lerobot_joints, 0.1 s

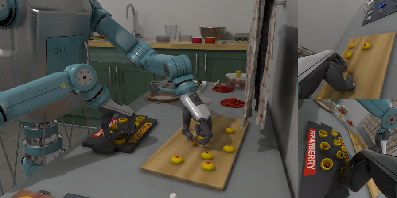R joints 27 43 -44 129 34 -67 14, 398 -124 22, 0 0 -100, 71 71 0, 2, tips 17 32 106, 19 56 108, 6 43 71. L joints 64 -1 -61 61 32 -58 19, 604 -69 21, 0 0 -100, -82 57 0, 14, tips 17 -26 106, 18 -67 108, 7 -43 74. Torso joints 233. Base. Camera 724 -769 346, -33 90 -27, 94 35 -1
{"right_j1.pos": 26.7, "right_j2.pos": 43.2, "right_j3.pos": -44.0, "right_j4.pos": 129.0, "right_j5.pos": 34.5, "right_j6.pos": -67.5, "right_j7.pos": 13.9, "right_grip.pos": 2, "right_thumb_x.pos": 17.1, "right_thumb_y.pos": 32.5, "right_thumb_z.pos": 105.9, "right_index_x.pos": 18.5, "right_index_y.pos": 56.2, "right_index_z.pos": 107.9, "right_middle_x.pos": 6.4, "right_middle_y.pos": 43.4, "right_middle_z.pos": 71.2, "left_j1.pos": 63.8, "left_j2.pos": -1.4, "left_j3.pos": -60.7, "left_j4.pos": 61.5, "left_j5.pos": 32.1, "left_j6.pos": -58.4, "left_j7.pos": 19.3, "left_grip.pos": 15, "left_thumb_x.pos": 17.3, "left_thumb_y.pos": -26.1, "left_thumb_z.pos": 106.3, "left_index_x.pos": 17.5, "left_index_y.pos": -67.0, "left_index_z.pos": 107.8, "left_middle_x.pos": 6.5, "left_middle_y.pos": -43.4, "left_middle_z.pos": 74.3, "t1.pos": 232.9, "forward.pos": 0.0, "left.pos": 0.0, "turn_left.pos": 0.0}

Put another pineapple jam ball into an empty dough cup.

{"right_j1.pos": 26.7, "right_j2.pos": 43.2, "right_j3.pos": -44.0, "right_j4.pos": 128.9, "right_j5.pos": 34.5, "right_j6.pos": -67.5, "right_j7.pos": 13.9, "right_grip.pos": 6, "right_thumb_x.pos": 17.1, "right_thumb_y.pos": 29.9, "right_thumb_z.pos": 105.9, "right_index_x.pos": 18.5, "right_index_y.pos": 58.7, "right_index_z.pos": 107.9, "right_middle_x.pos": 6.3, "right_middle_y.pos": 43.4, "right_middle_z.pos": 72.0, "left_j1.pos": 63.1, "left_j2.pos": -1.8, "left_j3.pos": -61.1, "left_j4.pos": 59.8, "left_j5.pos": 31.9, "left_j6.pos": -56.5, "left_j7.pos": 18.9, "left_grip.pos": 11, "left_thumb_x.pos": 17.2, "left_thumb_y.pos": -27.2, "left_thumb_z.pos": 106.3, "left_index_x.pos": 17.5, "left_index_y.pos": -62.1, "left_index_z.pos": 107.8, "left_middle_x.pos": 6.5, "left_middle_y.pos": -43.4, "left_middle_z.pos": 74.0, "t1.pos": 233.0, "forward.pos": 0.0, "left.pos": 0.0, "turn_left.pos": 0.0}
